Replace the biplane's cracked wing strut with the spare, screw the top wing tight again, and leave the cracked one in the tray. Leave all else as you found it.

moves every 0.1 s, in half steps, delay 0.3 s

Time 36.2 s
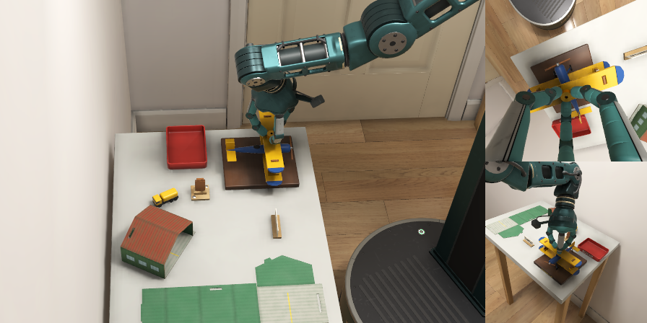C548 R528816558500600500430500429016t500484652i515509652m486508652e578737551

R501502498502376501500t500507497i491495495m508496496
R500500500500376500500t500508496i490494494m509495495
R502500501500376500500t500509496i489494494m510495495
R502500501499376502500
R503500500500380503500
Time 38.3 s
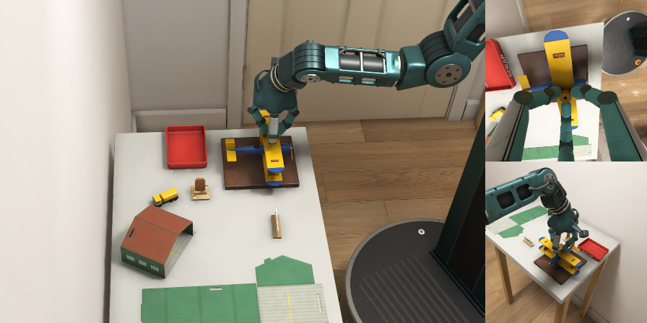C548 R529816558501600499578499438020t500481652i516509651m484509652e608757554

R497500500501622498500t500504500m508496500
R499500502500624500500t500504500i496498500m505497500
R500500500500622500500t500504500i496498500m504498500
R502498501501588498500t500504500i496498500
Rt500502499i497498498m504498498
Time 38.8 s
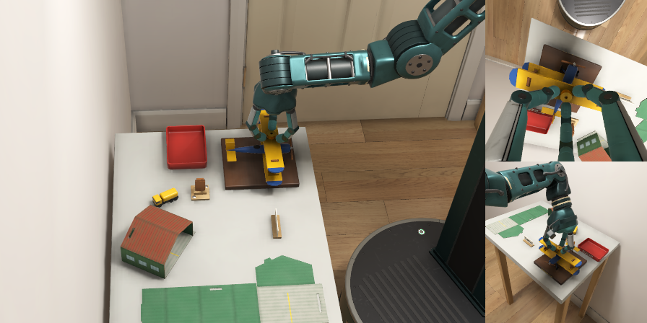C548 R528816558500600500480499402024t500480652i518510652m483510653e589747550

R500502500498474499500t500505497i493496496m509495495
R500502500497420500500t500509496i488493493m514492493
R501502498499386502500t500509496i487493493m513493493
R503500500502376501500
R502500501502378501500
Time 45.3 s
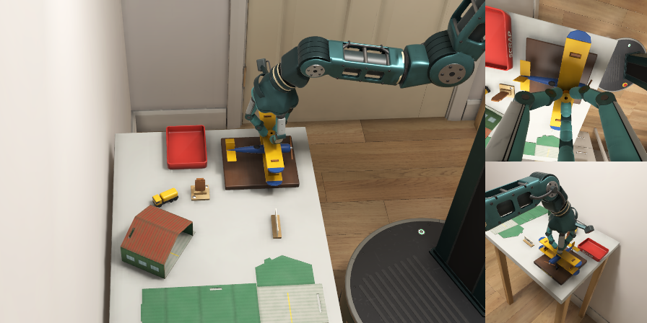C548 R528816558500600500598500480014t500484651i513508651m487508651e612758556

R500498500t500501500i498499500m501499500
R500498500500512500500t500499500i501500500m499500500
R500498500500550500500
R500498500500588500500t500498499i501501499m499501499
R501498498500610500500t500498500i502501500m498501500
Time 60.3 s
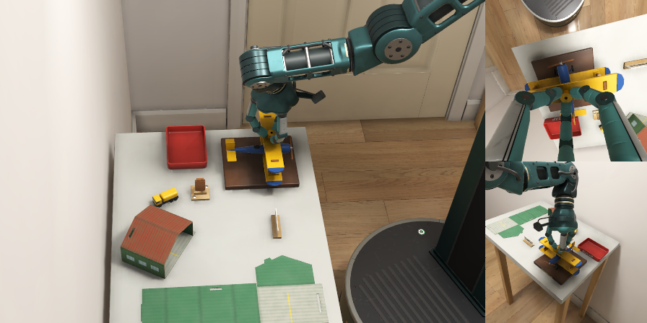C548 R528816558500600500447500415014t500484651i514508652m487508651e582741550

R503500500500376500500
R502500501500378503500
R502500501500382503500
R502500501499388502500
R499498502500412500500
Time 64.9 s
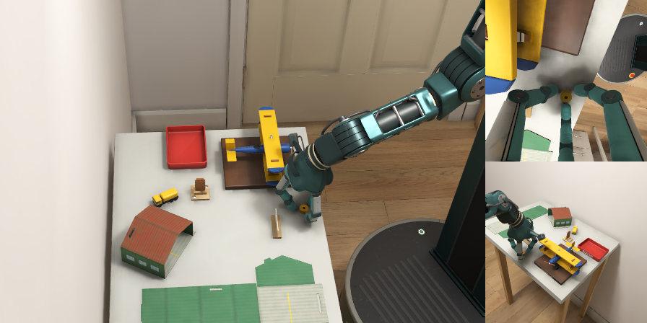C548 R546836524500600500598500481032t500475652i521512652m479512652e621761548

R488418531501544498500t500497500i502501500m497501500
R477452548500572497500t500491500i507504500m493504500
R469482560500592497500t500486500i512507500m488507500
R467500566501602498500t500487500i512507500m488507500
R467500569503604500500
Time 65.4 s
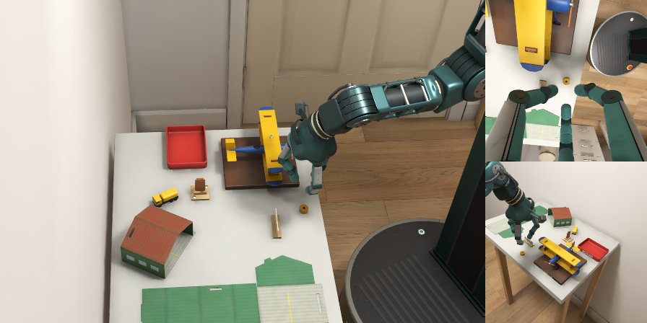C548 R545813528500600500592500461035t500474652i522513652m478513652e620760548

R469500567502604501500t500496500
R469500567500602500500
R469500567500602500500
R471500564501598498500
R477504551501576498500
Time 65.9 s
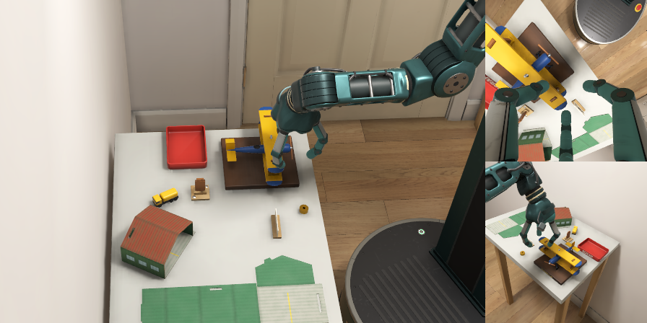C548 R537813544500600499534499406064t500460653i535520653m465520653e607756547

R485506534503552500500
R495504516502526501500
R499500504
R500500500500500500500
hold
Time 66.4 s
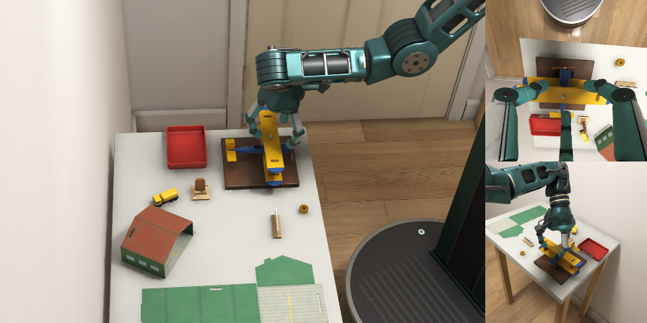C548 R531814558500600500461500408065t500459653i535520653m465520653e589747550

hold
hold
R500500500
hold
hold
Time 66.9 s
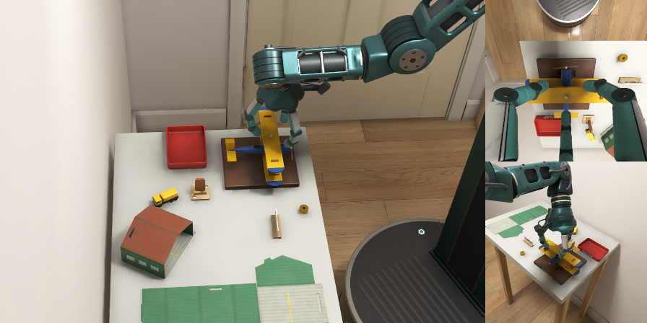C548 R531814559500600500458500409065t500459653i535520653m465520653e588746550

R500510500
R500520500
R500524500
R500522500t500503500i497499500m503499500
R498516499t500509500i493496500m507496500
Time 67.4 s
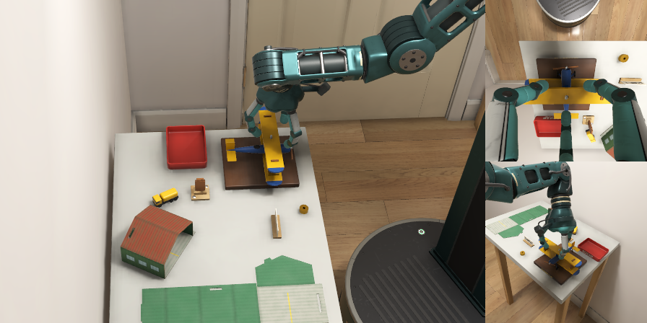C548 R531815559500600500458500409065t500459653i535520653m465520653e588746550

R500508500t500502500i498499500m502499500
R500504500t500505499i493496498m507496498
Rt500504500i497498500m503498500
R500500500i496498500m504498500
Rt500499500i500500501m500500501
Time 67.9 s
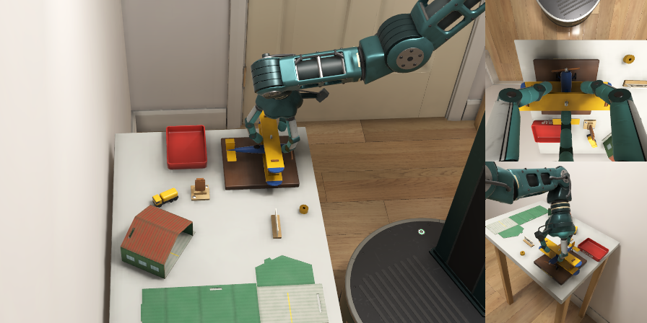C548 R531819559500600500458500409056t500464653i531518653m469518653e587745550

Rt500502499i496498499m505497499
Rt500506498i492495497m509495497
Rt500508498i490494496m511494496
R500494500
R500488500t500505498
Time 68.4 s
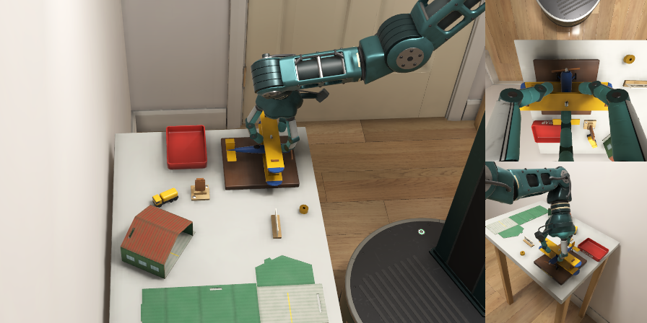C548 R531819559500600500458500409048t500468652i527515652m471517653e587745550

R500488500
R500490500500498500500
R500494500500494500500
R500498500500484500500
R499500504500458500500
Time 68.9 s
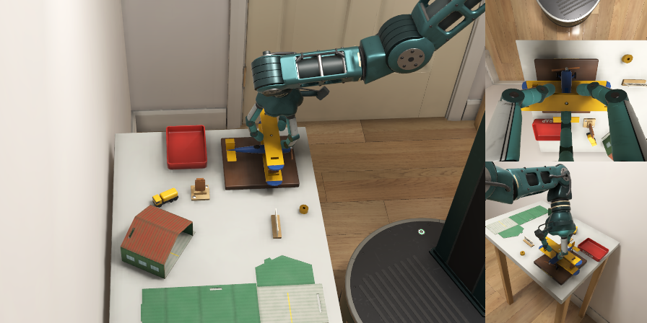C548 R531817559500600500458500409044t500471651i525514651m471517652e587745550

R498500506500430500500
R499500507500416500500
R498500506500414500500
R495500506500416500500
R495500506500418500500
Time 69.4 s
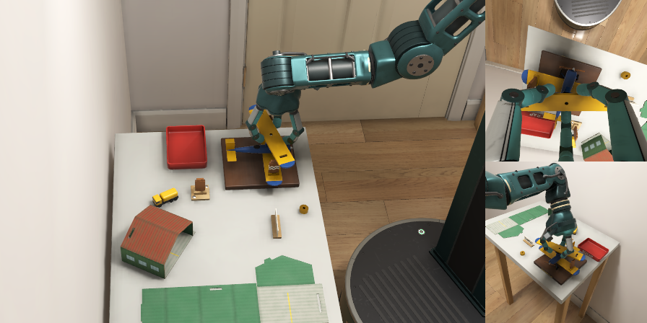C548 R530817560500600500501500400044t500471651i525514651m471517652e595751551

R496500505502438501500
R497500503500460503500
R500504500499480502500
R500510500
R500512500
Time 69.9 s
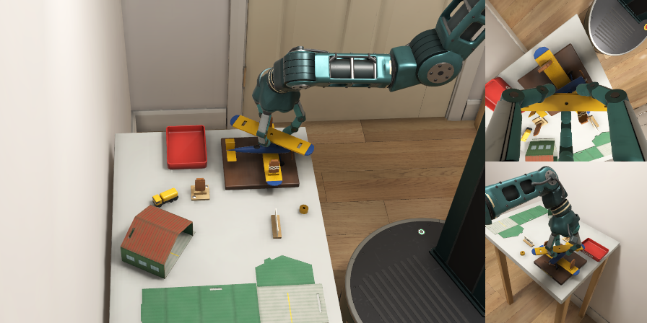C548 R529817561500600500556500417044t500471651i524514651m471517652e604755553

R500510500i494497498
Rt500499500i498499499m507496497
Rt500493501i505503501m500500499
Rt500489501i510506501m495503500
Rt500489501i511506501m494504500
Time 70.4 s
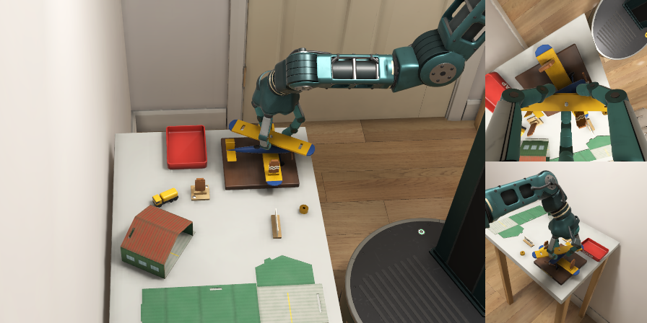C548 R529819561500600500561500420044t500471651i524514651m471517652e605756553

Rm494503501
Rt500498501i503502501m497502501
Rm499500500
hold
hold
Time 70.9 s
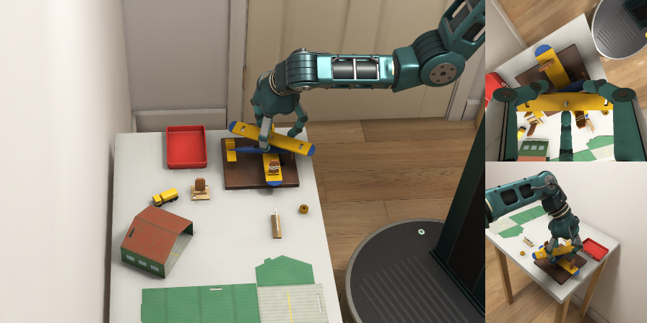C548 R529819561500600500560500420066t500459653i536521653m464521653e605756553

hold
R498486499
R501472493t500504500i497498500m502499500
R504462470500502500500t500509500i492496500m507496500
R508466442t500513500i489494500m510494500
R510478421500504500500t500513500i489494500m510494500
R511494416501504498500t500513500i489494500m510494500
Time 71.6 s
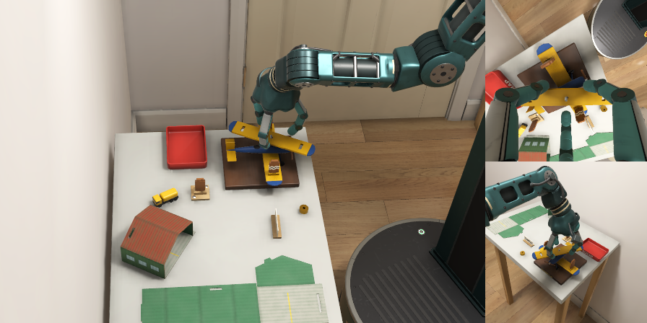C548 R529815560500600500560500420062t500461653i534520653m465520652e605756553

R508510439501504498500t500506500i490495500m510494500
R504518467t500505500i495497500m504498500
R503514487i496498500m505497500
Rt500504498i496498498m503498498
Rt500507497i492495496m508496497
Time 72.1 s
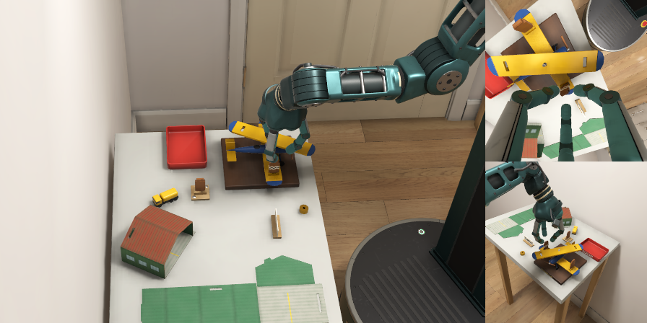C548 R532813543500600501558500418028t500478653i519511653m480512653e605755547

Rt500501500i499500500m501499500
Rt500498501i502501501
hold
hold
R500514500
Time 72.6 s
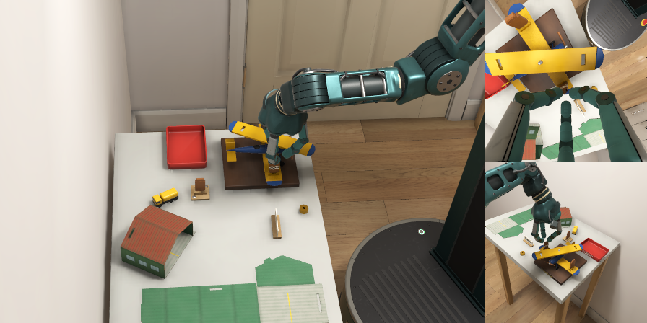C548 R532814542500600500558500418016t500484652i513508651m485509651e605755546

R500526500
R498532499
R498530499499500502500t500502500i498499500m502499500
R500522500t500505500i496498500m504498500
R502512501
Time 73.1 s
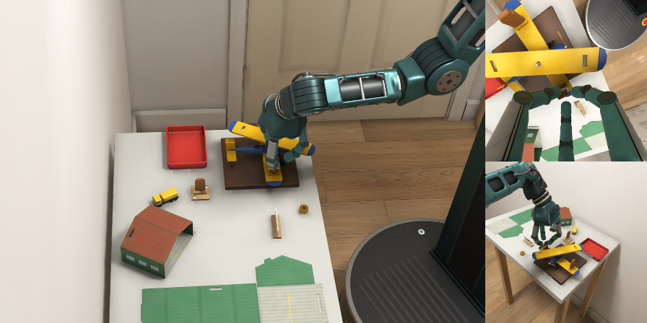C548 R532818542500600500558500418021t500481652i516509652m484509652e604755546

R500504500t500505500i496498500m504498500
Rt500505500i496498500m504498500
Rt500505500i496498500m504498500
Rt500505500i496498500m504498500
Rt500499500i496498500m500500499
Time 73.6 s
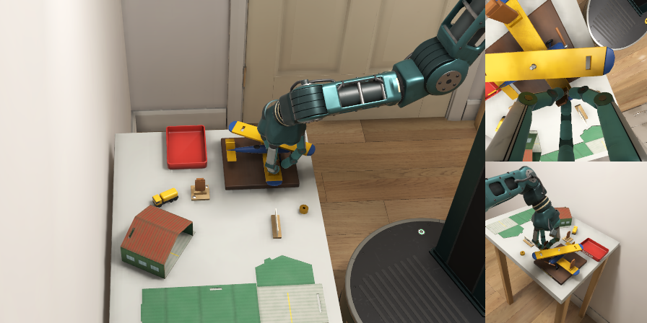C548 R532822542500600500558500418009t500488652i511506652m489507652e604755546

Rt500502499i498499499m502499499
R502498501t500505497i495497496m507496496
R500486500t500508496i493496495m509495495
R495470503500498500500t500507497m508495496
R468454518500488500500i495497497
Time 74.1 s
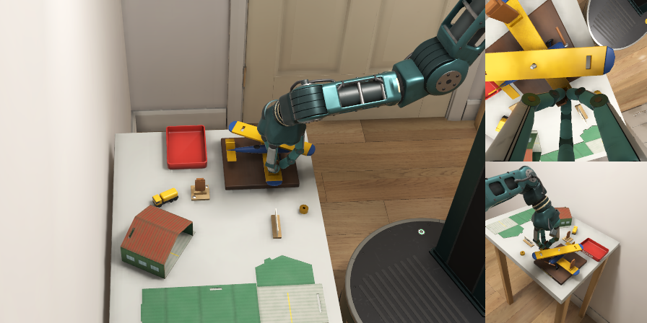C548 R532822541500600500558500418005t500490653i508505653m490506652e604755546

R439446533500478500500
R418440544500472500500
R414442549500468500500i494497497m508495496
R411440549500466500500
R411440549500468500500
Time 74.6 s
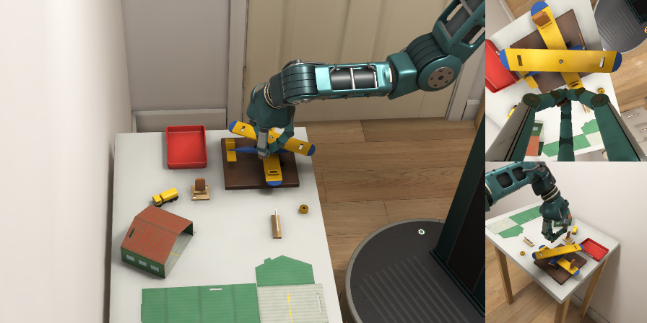C548 R523812546500600500566500425003t500491652i508504651m491505652e601753547

R411440549500468500500t500507496m508495495
R414440549500468500500i493496496m509494495
R414440549502468501500t500508495i492495495m510493494
R415442547500468503500t500509496m510493494
R431454537499474502500m510493494
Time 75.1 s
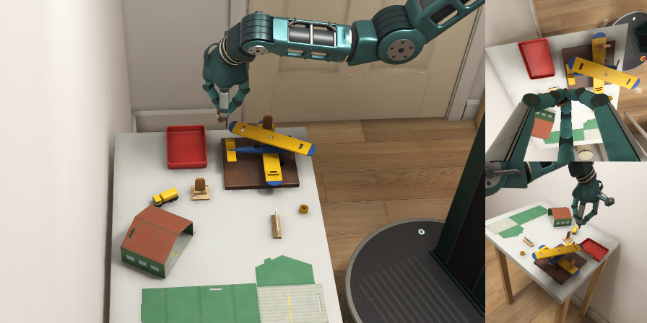C548 R500796559501600499585499447002t500491652i508504652m491505652e583742553

R453468526500482500500m510493494
R477484512
R492494504
Rm510493493
Rm510493493
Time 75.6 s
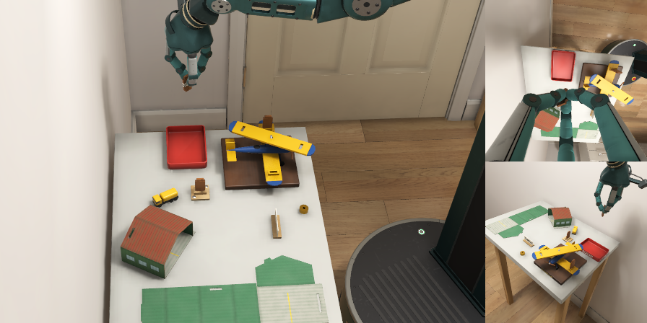C548 R483785568501600500595499467002t500491652i507504651m491505652e566722560

R500500500m510493493
Rm510493494
Rt500509495m510493494
Rm510493494
Rm510492494
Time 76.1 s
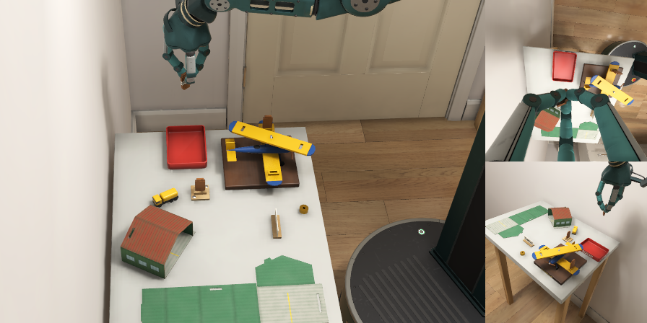C548 R483784568501600500595499467002t500491652i507504651m491505652e565720560

R501506498m510492494e503512500
R500516500m510492494e503522500
R500530500m510492494e503534500
R500538500m510492494e502540501
R500550500m510492494e502546501
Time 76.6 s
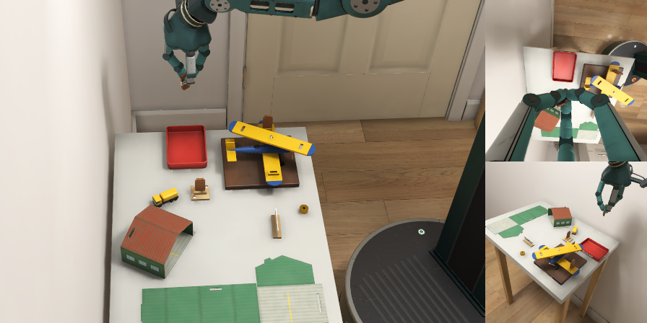C548 R483785568501600500595499467002t500491652i507504651m491505652e565720560

R500558500m510492494e500544500
R500556500m510492494e500546500
R500552500m510492494e500546500
R498546499m510492494e502548501
R500548500m510492494e502548501
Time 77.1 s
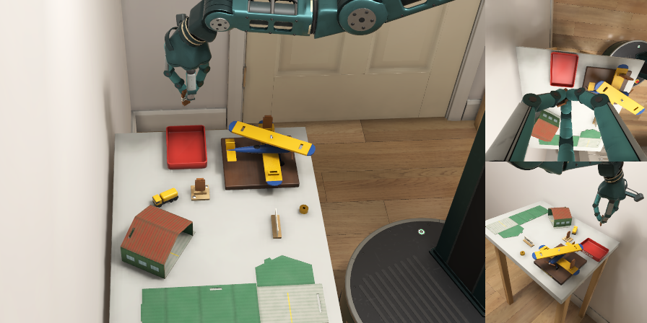C548 R483798568501600500595499467002t500491652i507504651m491505652e565730560

R500546500i493495496m510492494e502548501
R500546500m510492494e502548501
R500546500m510492493e502548501
R500546500m510492494e502548501
R500546500m510492494e502548501
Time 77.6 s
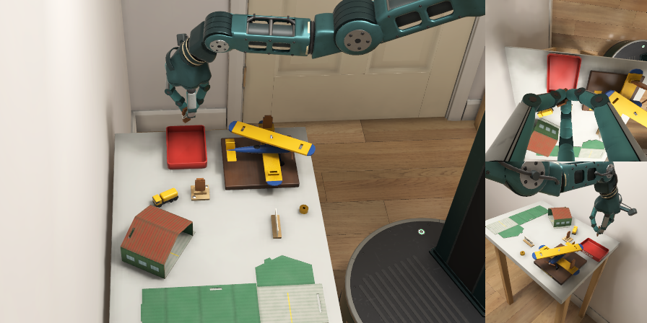C548 R483810568501600500595499467002t500491652i508504651m491505652e565743560

R500544500m509492494e502548501
R500546500m510492493e502548501
R500544500m510491493e502548501
R500538500m509492494e503550500
R500524500m509492494e503540500
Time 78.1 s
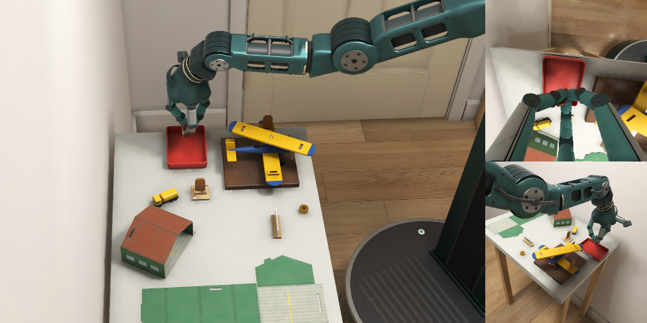C548 R483822568501600500595499467002t500491652i508504651m491505652e565755560

R500512500m509492494e503518503
Rt499509495m509491494e502500501
Rt499509495i493496496m509491494
Rt499509495m509491494
Rt499509495m509491493
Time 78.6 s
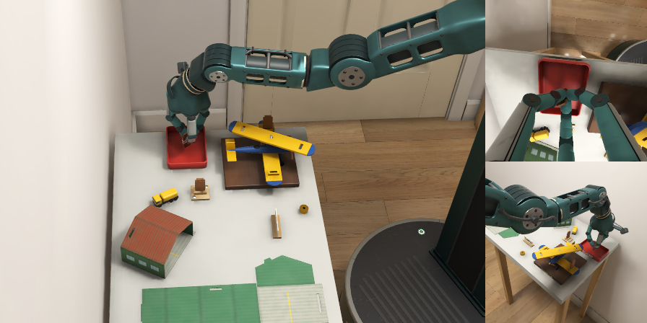C548 R483829569501600500595499467002t500491652i508504651m491505652e565766560

Rt499509495m509491493
R500508500499498502500t499509495m509491493
R501514498t499508496i494496497m508493495
R501512498t500503498i498498499m503497498
Rt500499500i501500500m499500500
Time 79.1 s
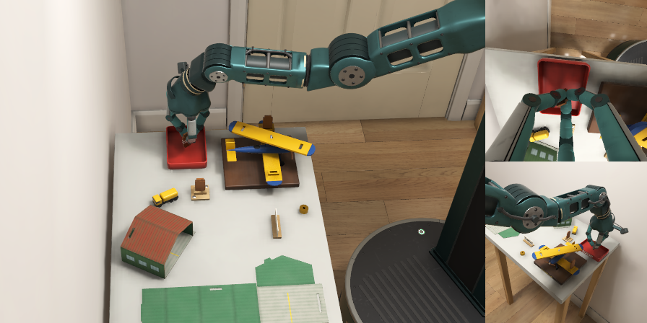C548 R483829569500600500595499467002t500491652i508504651m491505652e565765560

R500502500502500501500t500499500
Rt500499500i502501500m499501500
Rt500498500i502501500m498501500
Rt500495500i504502500m496502500
Rt500493500i506504500m494503500
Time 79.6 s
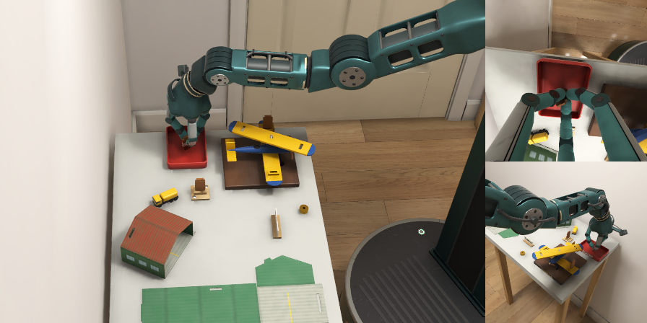C548 R483831568500600500595500468005t500489652i509505652m489506652e565766560

Rt500494500m496502500
Ri504502501
hold
hold
hold
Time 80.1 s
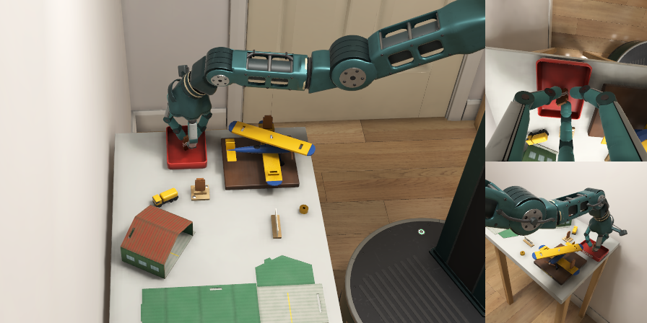C548 R483831568499600500595500468019t500482652i515508652m484509652e565766560

hold
Ri501500500
hold
hold
hold
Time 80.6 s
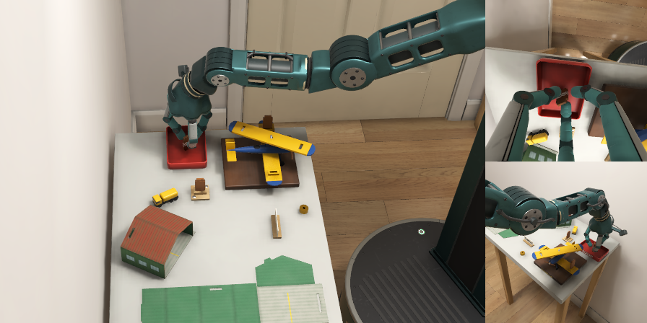C548 R483831568499600500595501468020t500481652i516509653m484509652e565766560

R500478497500502500500
R502454491500506500500
R509436466500518500500
R520434437500534500500
R527454409500550497500
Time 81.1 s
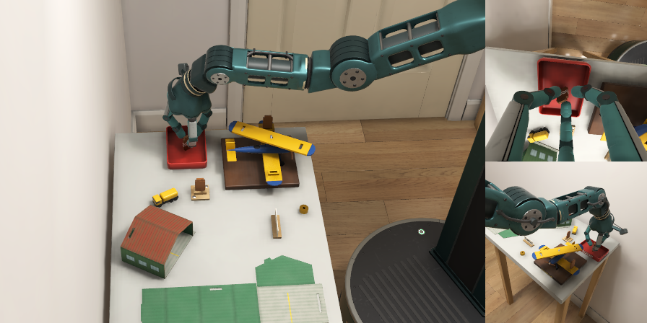C548 R483828568499600500594501467021t500481652i516509653m484509652e566766560

R531482392500560497500
R532502387501562498500
R530514396500558500500
R521528430500540500500
R511538465500520500500
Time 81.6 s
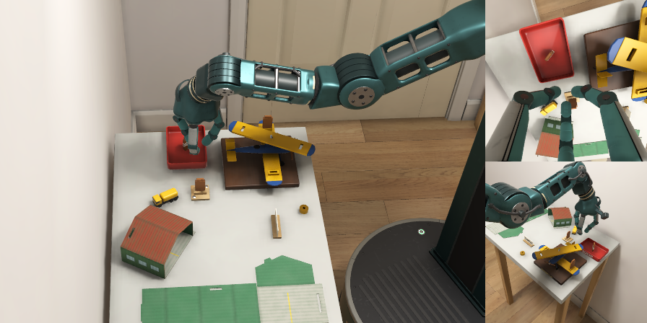C548 R490818545500600500572500430021t500481652i516509653m484509652e567767544

R503530490
R500510497498502499500
hold
R500500500500500500500
hold
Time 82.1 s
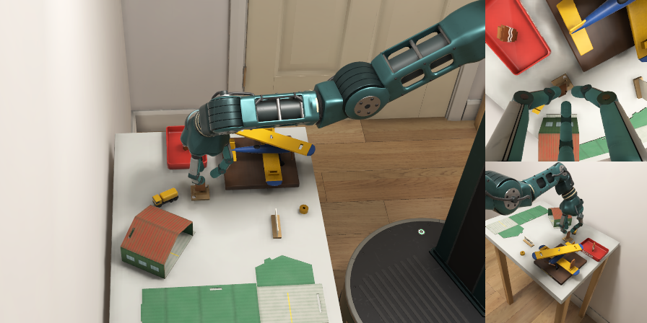C548 R492824535499600500557501418021t500481652i516509653m484509652e567764538

R500500500
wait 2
R498512499
R497524497
R497532500
R497530500t500503500i497499500m502499500
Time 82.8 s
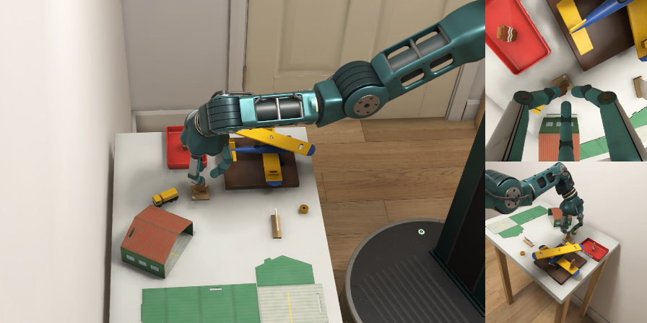C548 R492824535500600500557500418021t500481652i516509653m484509652e566764538

R499522502t500505500i496497500m504498500
R500510500t500505500
Rt500505500i495497500m504498500
Rt500505500i495497500m504498500
Rt500505500i495497500m504498500
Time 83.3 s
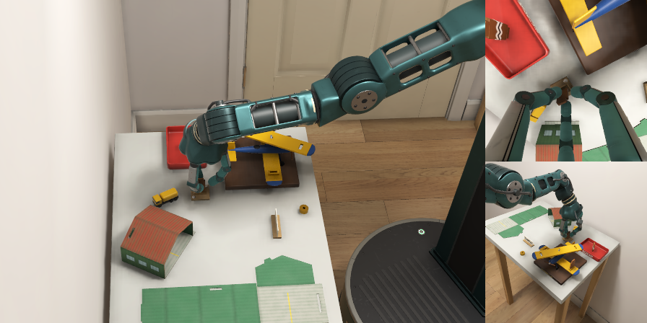C548 R492831535500600500557500418017t500484652i515508653m485508652e565760537

R500502500t500505500i495497500m504498500
Rt500501499i498499499m502499499
Rt500504497i494496496m506497496
Rt500507496i490494493m510494494
R500494500t500509495i489494493m511494493e497488500
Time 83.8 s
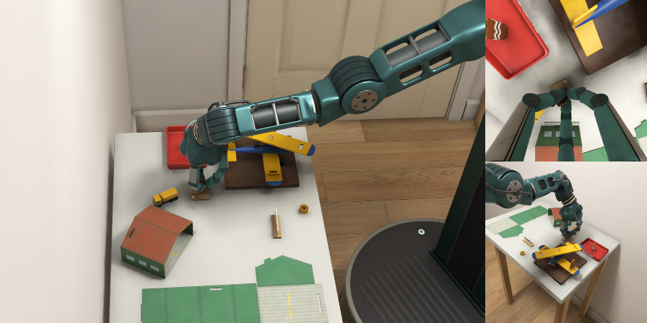C548 R492831535500600500557500418005t500490653i509505654m490506653e565760537

R500482500m510494494e497476500
R500470500e497466500
R500460500e498460499
R500448500e500460500
R500440500e504462501
